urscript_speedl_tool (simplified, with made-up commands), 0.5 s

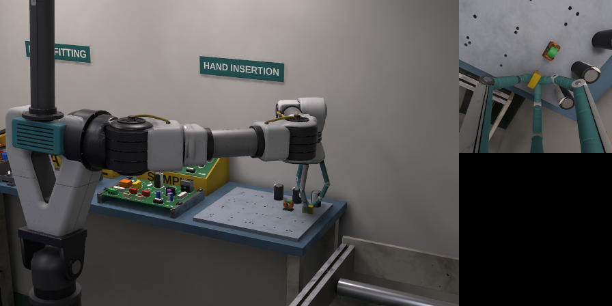R 233 771 1926, 0 100 1, 46 0 89, 7, tips 0 -13 198, 4 7 196, -4 7 197. Base. Camera 1604, 0 30 95, 100 0 0

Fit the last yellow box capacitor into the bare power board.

speedl(in_tool([0.088, -0.016, -0.119, 0.00, 0.00, -0.25]), a=5)
rq_move(213)
set_thumb([0.000, 0.000, 0.000])
set_index([0.000, 0.000, 0.000])
set_middle([0.000, 0.000, 0.000])
set_base([0.000, 0.000, 0.000])
